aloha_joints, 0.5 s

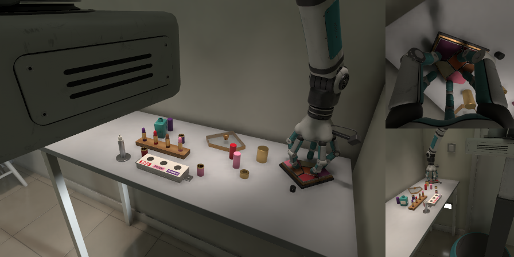R joints 14 77 68 0 35 -127, 660 -152 33, 0 0 -100, -39 92 0, 63, tips 0 -40 147, 36 -12 147, 23 31 146, -23 32 147, -37 -12 147. Torso joints 887. Base. Camera -13 -269 454, 68 57 -46, 63 -77 -1
[0.249, 1.348, 1.182, 0.002, 0.612, -2.224, 0.40, 0.000, -0.040, 0.147, 0.036, -0.012, 0.147, 0.023, 0.031, 0.146, -0.023, 0.032, 0.147, -0.037, -0.012, 0.147, 0.887, 0.000, 0.000, 0.000]

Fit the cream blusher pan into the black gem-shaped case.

[0.240, 1.295, 1.231, 0.001, 0.616, -2.214, 0.42, 0.000, -0.043, 0.147, 0.040, -0.013, 0.147, 0.025, 0.034, 0.147, -0.026, 0.035, 0.147, -0.041, -0.013, 0.147, 0.887, 0.000, 0.000, 0.000]
